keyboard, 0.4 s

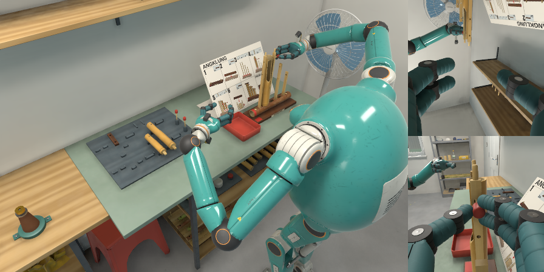R 342 652 1303, -82 3 -58, -58 0 82, 4, tips 0 -11 145, 12 10 147, -12 10 147. L 52 666 915, 48 1 88, -88 0 48, 48, tips 0 33 145, 12 -32 147, -12 -32 146. Base. Camera 961, -1 66 75, 100 2 0

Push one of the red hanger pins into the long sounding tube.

R> a3 f1 s3 k1 j1 x4
